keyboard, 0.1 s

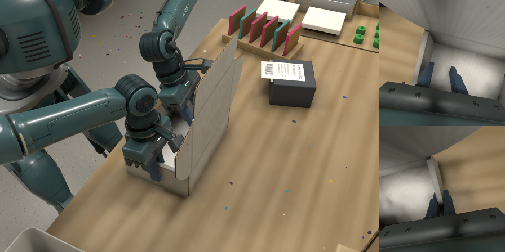R -71 615 465, 12 99 -6, -43 0 -90, 9. L 14 603 626, 39 92 -6, -40 11 -91, 36. Base. Camera 660, 0 71 70, 100 0 0

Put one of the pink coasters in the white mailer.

R> x9
